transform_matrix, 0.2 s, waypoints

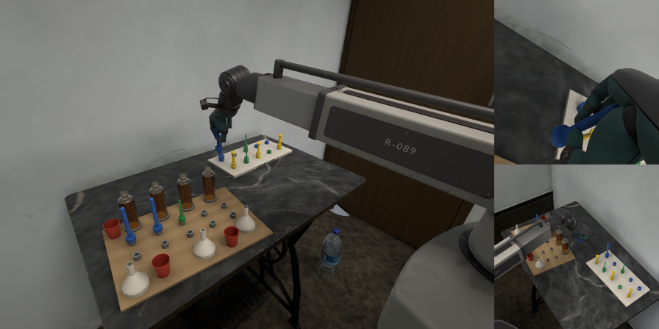R 724 233 174, -6 0 -100, 100 1 -6, 0, tips 18 37 103, 19 57 104, 7 33 70, -8 29 64, -17 31 56. Base. Camera 14 493 499, 78 -40 -48, -45 -89 1
matrix: -0.011 0.998 -0.055 0.724 1.000 0.011 -0.004 0.233 -0.004 -0.055 -0.998 0.174; gripper: 0.000; thumb: 0.018 0.037 0.103; index: 0.019 0.057 0.104; middle: 0.007 0.033 0.070; ring: -0.008 0.029 0.064; little: -0.017 0.031 0.056
base: 0.000 0.000 0.000

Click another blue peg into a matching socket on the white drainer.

matrix: 0.018 0.998 -0.054 0.767 1.000 -0.018 -0.005 0.200 -0.006 -0.054 -0.999 0.160; thumb: 0.018 0.040 0.102; index: 0.020 0.052 0.101; middle: 0.007 0.032 0.071; ring: -0.008 0.028 0.064; little: -0.016 0.031 0.057
base: 0.001 0.000 0.000
